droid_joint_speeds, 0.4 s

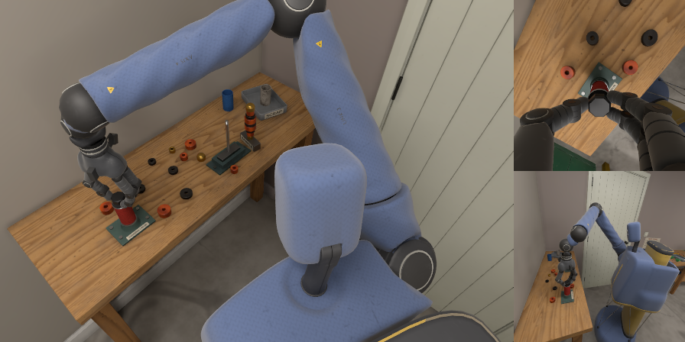R joints 140 -6 -105 101 -58 44 -32, 534 289 141, 0 0 -100, -57 -82 0, 27, tips 0 -27 176, 15 21 177, -15 23 177. Torso joints 452. Base. Camera -118 190 881, 60 -28 -75, -41 -91 2

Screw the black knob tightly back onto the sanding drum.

[-0.13, 0.02, 0.14, -0.03, -0.23, -0.07, 1.66, 0.92, 0.000, 0.000, 0.000, 0.000, 0.000, 0.000, 0.000, 0.000, 0.000, 0.000, 0.000, 0.000, 0.000]
